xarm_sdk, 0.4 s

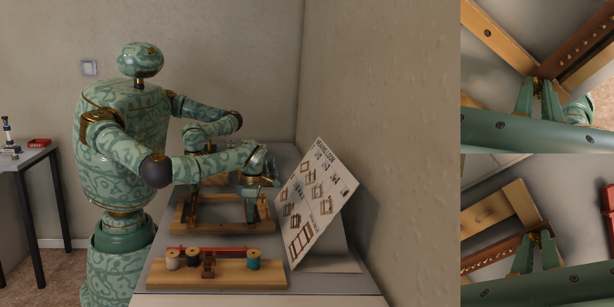R 598 -182 59, 0 0 -100, 9 -100 0, 13. L 349 -31 60, 1 1 -100, -65 -76 -1, 13. Base. Camera 796 -1134 602, -26 91 -32, 96 27 1
right.set_servo_cartesian([598.4, -181.7, 58.6, 179.8, 0.0, 4.9])
right.set_gripper_position(100)
left.set_servo_cartesian([349.0, -31.1, 59.6, -179.4, -0.1, -40.7])
left.set_gripper_position(100)
base.move(0.0, 0.0, 0.0)

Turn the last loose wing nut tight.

right.set_servo_cartesian([598.1, -182.1, 58.1, 179.8, 0.1, -13.6])
right.set_gripper_position(267)
left.set_servo_cartesian([349.6, -32.1, 58.6, -179.6, 0.2, -59.2])
left.set_gripper_position(282)
base.move(-0.1, -0.1, 0.0)
